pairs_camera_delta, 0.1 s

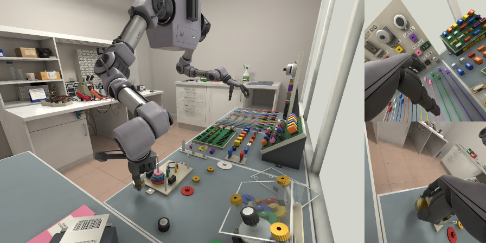R -136 190 522, 0 95 31, -12 -30 94, 17, tips 15 23 124, 22 68 125, 5 44 64, -12 41 57, -27 39 52. L 383 -163 1122, 21 96 18, -81 7 58, 96, tips 15 12 123, 26 -105 124, 5 -106 125, -16 -106 122, -40 -102 103. Base. Camera 391, -1 -95 -31

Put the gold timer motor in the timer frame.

R: position x=+3 y=-19 z=+0 rotation rx=-0.1 ry=+1.8 rz=+0.1 grip=-15 thumb thumb_x=+3 thumb_y=+16 thumb_z=-4 index index_x=-1 index_y=-16 index_z=-5 middle middle_x=+0 middle_y=+0 middle_z=-1 ring ring_x=+0 ring_y=+1 ring_z=-1 little little_x=+0 little_y=+1 little_z=-1 | L: position x=+0 y=+0 z=+0 | base forward=+0 left=+0 turn_left=+0.0
